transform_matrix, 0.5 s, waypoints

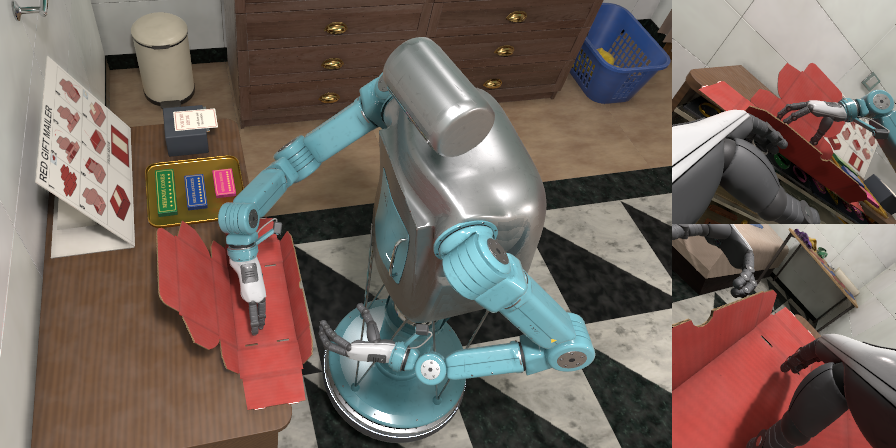R 460 64 29, 2 1 -100, -3 100 1, 93, tips 15 -7 123, 21 94 127, 4 106 126. L 272 134 42, 30 -95 -8, -95 -31 4, 81, tips 15 2 124, 21 -93 126, 4 -96 125. Base. Camera 534 763 1234, -20 -59 -78, -97 22 8
right matrix: -0.999 -0.027 0.023 0.460 -0.027 1.000 0.007 0.064 -0.023 0.006 -1.000 0.029; gripper: 0.093; thumb: 0.015 -0.007 0.123; index: 0.021 0.094 0.127; middle: 0.004 0.106 0.126
left matrix: 0.058 -0.951 0.303 0.272 -0.066 -0.307 -0.950 0.134 0.996 0.036 -0.080 0.042; gripper: 0.081; thumb: 0.015 0.002 0.124; index: 0.021 -0.093 0.126; middle: 0.004 -0.096 0.125
base: 0.000 0.000 0.000

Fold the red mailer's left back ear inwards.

right matrix: -0.949 0.297 -0.106 0.437 0.302 0.953 -0.029 0.057 0.092 -0.060 -0.994 0.056; gripper: 0.096; thumb: 0.015 -0.012 0.123; index: 0.021 0.106 0.124; middle: 0.005 0.107 0.125
left matrix: 0.089 -0.961 0.262 0.276 -0.123 -0.272 -0.955 0.222 0.988 0.053 -0.142 0.043; gripper: 0.059; thumb: 0.015 -0.009 0.124; index: 0.021 -0.085 0.125; middle: 0.004 -0.084 0.125
